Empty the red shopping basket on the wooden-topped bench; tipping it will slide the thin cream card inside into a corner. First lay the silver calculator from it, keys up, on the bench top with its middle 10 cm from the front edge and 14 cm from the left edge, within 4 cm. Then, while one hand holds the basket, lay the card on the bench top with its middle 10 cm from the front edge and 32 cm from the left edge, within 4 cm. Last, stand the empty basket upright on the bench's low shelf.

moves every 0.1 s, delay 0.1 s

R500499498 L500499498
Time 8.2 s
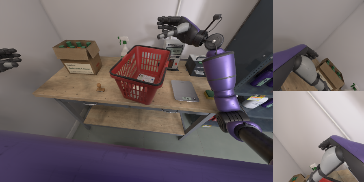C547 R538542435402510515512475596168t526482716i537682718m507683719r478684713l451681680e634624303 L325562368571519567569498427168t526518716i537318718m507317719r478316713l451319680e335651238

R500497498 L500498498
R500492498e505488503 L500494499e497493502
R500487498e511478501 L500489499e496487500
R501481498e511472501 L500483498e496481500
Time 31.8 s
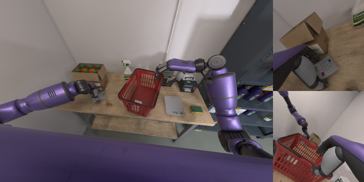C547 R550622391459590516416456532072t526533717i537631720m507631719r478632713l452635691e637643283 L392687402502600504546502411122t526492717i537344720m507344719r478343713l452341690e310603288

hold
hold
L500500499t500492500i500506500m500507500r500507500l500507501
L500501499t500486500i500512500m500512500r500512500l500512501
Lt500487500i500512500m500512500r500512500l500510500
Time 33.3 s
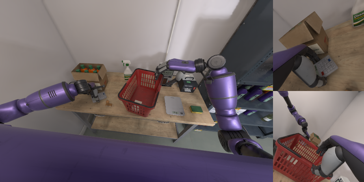C547 R550622391459590516416456532072t526533717i537631720m507631719r478632713l452635691e637643283 L393687402503600503546502411094t527478718i537357720m507358719r478359713l452361691e310604288

hold
hold
hold
L499500499
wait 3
L498495498
L496489497
L491483495501501501500
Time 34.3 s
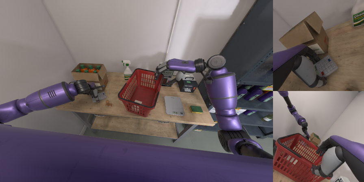C547 R550622391459590516416456532072t526533717i537631720m507631719r478632713l452635691e637643283 L392686402502600504546502411094t527478718i537357720m507358719r478359713l452361691e309602287

L484480493502502501500
L473483491503502501500
L464488490503503501500
L460491490504504501500e480471479
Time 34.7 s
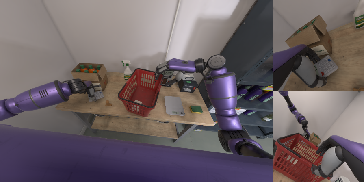C547 R550622391459590516416456532072t526533717i537631720m507631719r478632713l452635691e637643283 L383679399500600507543506410094t527478718i537357720m507358719r478359713l452361691e301592279

L460492489504504501500e481468479
L460492489504503501500t499471496
L459494490503503501500
L458497492501503501500
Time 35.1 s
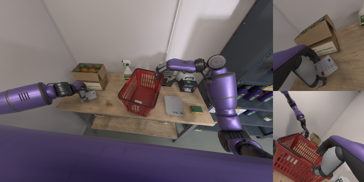C547 R550622391459590516416456532072t526533717i537631720m507631719r478632713l452635691e637643283 L368676396499599513537512408094t527478718i537357720m507358719r478359713l452361691e293578269

L458501493499502500500
L459504494497502499500
L458506495496503499500
L458506495496503499500
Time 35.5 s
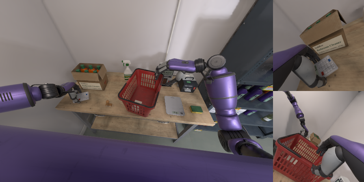C547 R550622391459590516416456532072t526533717i537631720m507631719r478632713l452635691e637643283 L348678393501599510531509405094t526478718i537358720m507358719r478359713l452361691e287558258

L459506495497502499500
L464508495497502500500
L471511496498501500500
L482512497500500501500
